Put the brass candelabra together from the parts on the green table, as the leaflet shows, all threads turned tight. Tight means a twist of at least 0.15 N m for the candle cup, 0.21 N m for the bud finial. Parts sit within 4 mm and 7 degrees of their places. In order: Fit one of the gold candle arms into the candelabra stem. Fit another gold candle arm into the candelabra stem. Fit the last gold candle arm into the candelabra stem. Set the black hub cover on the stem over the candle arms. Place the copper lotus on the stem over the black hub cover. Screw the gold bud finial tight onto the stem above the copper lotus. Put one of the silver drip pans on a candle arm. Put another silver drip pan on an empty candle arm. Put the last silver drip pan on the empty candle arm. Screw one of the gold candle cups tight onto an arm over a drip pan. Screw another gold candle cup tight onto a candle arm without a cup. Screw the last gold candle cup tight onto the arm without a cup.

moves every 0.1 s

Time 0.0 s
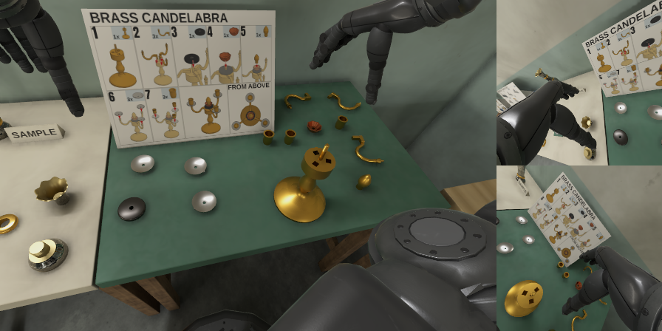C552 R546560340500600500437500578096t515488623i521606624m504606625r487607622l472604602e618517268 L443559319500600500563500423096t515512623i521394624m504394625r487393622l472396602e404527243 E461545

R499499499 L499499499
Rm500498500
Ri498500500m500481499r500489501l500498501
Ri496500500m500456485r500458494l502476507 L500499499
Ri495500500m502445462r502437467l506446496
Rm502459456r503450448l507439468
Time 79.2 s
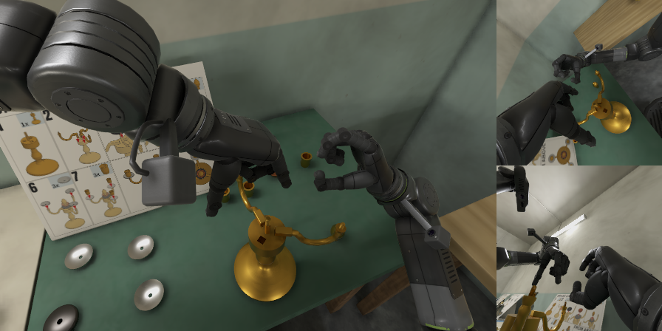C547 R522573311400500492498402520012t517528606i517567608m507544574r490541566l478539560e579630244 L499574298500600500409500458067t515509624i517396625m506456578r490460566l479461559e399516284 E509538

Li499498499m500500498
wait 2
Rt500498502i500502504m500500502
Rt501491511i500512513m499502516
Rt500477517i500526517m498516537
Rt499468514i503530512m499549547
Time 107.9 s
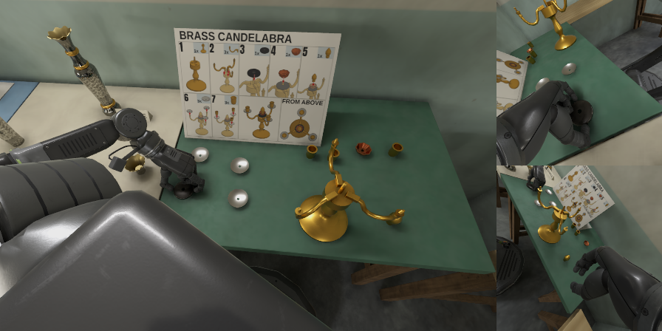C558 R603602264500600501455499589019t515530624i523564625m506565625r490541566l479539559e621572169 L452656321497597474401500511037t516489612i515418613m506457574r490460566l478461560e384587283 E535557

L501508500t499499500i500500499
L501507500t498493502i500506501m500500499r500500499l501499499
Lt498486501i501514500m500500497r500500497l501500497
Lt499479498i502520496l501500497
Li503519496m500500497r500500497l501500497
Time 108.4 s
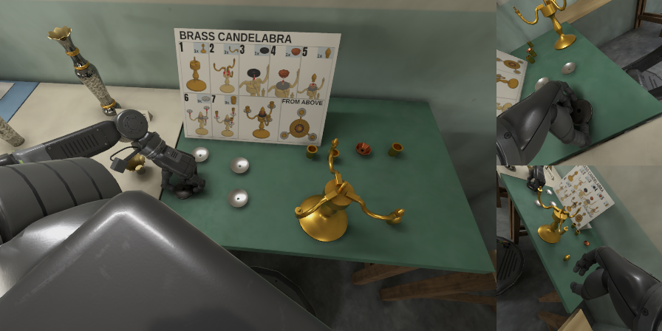C558 R603602264499600501455499589019t515530624i523564625m506565625r490541566l479539559e621573170 L453658321497597474401500511032t517486609i516423610m506457571r490460564l479461557e384588284 E535557

L499508500t500478495i503518493m500500497r500500497l501499497
Lm500500497
Lm500500497r500500497l500500498
Lm500500497r500499497l500500498
hold
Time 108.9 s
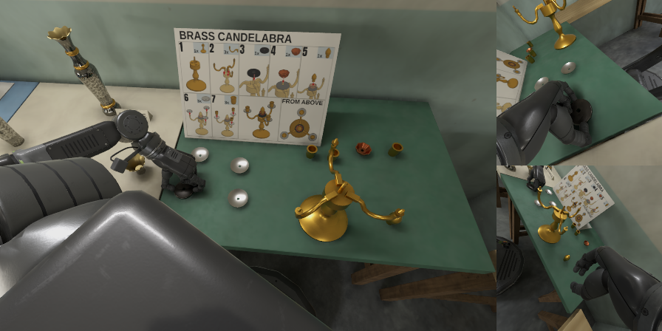C558 R603602264499600501455499589019t515530624i523564625m506565625r490541566l479539559e621572169 L453658321497597474401500511031t518485607i516423608m506457567r490460559l479460553e384588284 E535557

Lt500480497m500500497r500499498l500499498
hold
hold
L499503499t499480497m500499499r500499499l500499499
L500499499
L501492499
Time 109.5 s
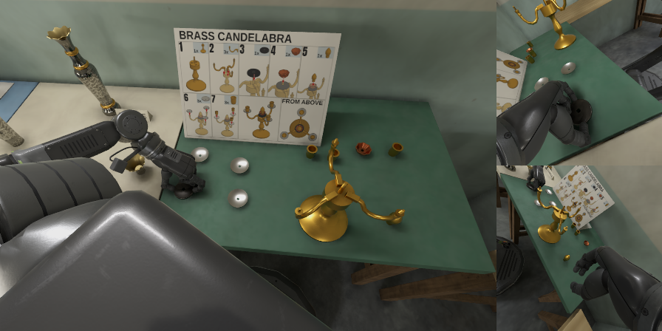C558 R603602264499600500455499589019t515530624i523564625m506565625r490541566l479539559e621572169 L453657321497597474401500511031t516485608i516423609m506456563r490459557l478459551e384588283 E535557

L505484499m500499499r499499499
L514474497e497490505
L524467495
L536464493t503480495r500499499
L544463492
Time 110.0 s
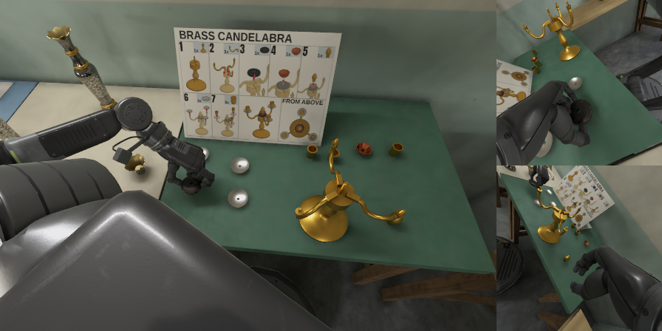C558 R603601264500600500455499589019t515530624i523564625m506565625r490541566l479539559e621572169 L463644318497597474401500511031t516485609i516423609m506455562r490457556l478459551e383584286 E535557

L550463491
L551464490
L544469491
L536474492500501499500e513475539
L531478494499500499500e514478534
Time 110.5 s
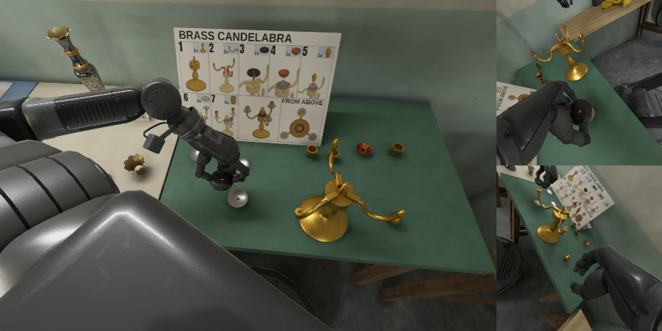C559 R603601263500600500455499589019t515530624i523564625m506565625r490541566l479539559e621572169 L483629313497597474401500512031t516485609i516423609m506455562r490457556l478459551e388576304 E535557

L530479494e517504523
L533477494e523536513
L535475493500500499500e532552512
L540471493e542549519
L546468491
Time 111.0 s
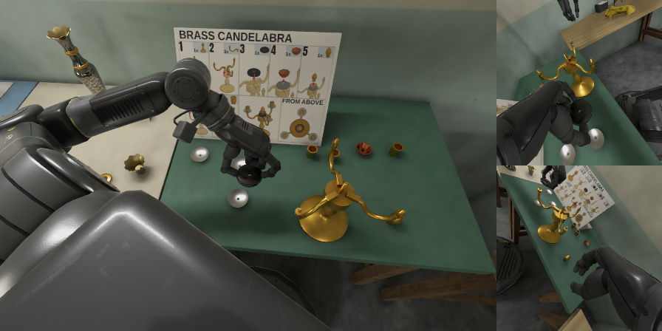C558 R603602263500600500455499589019t515530624i523564625m506565625r490541566l479539559e621572169 L500618310497596474401500511031t516485609i516423609m506455562r490457556l478459551e401589314 E535557

L551466490
L553466490
L553471490
L554477489500500499500
L553486488
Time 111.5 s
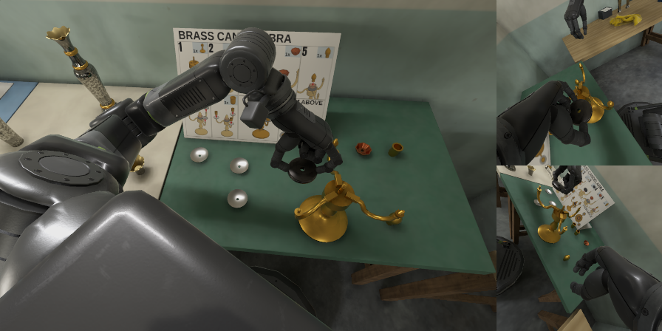C559 R603602263500600500455499589019t515530624i523564625m506565625r490541566l479539559e621572168 L525605305497596474401500511031t516485609i516423609m506455562r490457556l478459551e434600328 E535557

L552493488t503480495
L545499490
L534503492
L521505496
L509505498
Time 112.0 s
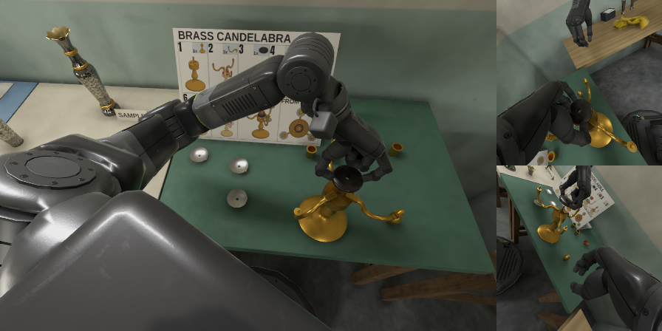C558 R602602263499600500455499589019t515530624i523564625m506565625r490541566l479539559e620572169 L543606301497596474401500511031t518485609i516423609m506455562r490457556l478459551e456602331 E535557

L502503500
hold
hold
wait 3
L498499501
L497498501
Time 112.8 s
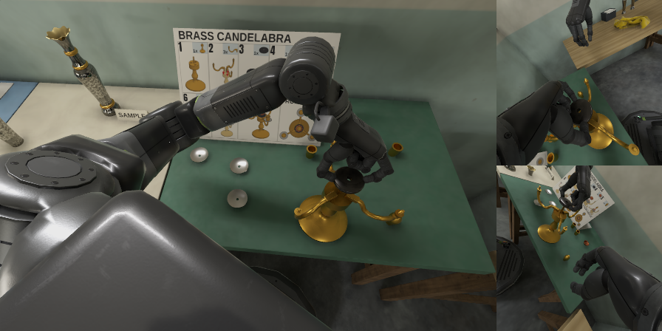C558 R602602263499600500455499589019t515530624i523564625m506565625r490541566l479539559e621572168 L543606301498597474401501511031t518485609i516423609m506455562r490457556l478459551e456603330 E535557

L497498500
hold
hold
hold
L499501501500500501500
L499503501501500501500
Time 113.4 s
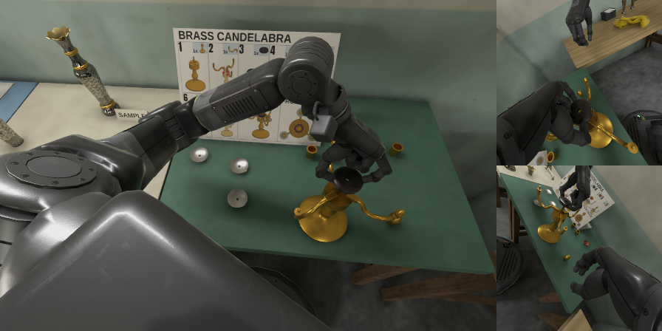C558 R602602263499600500455499589019t515530624i523564625m506565625r490541566l479539559e621572168 L543607301497597474401500511031t518485609i516423609m506455562r490457556l478459551e456603330 E535557

L500505501501500501500
L500506500502500501500
L500508500
L499510500
L499513501
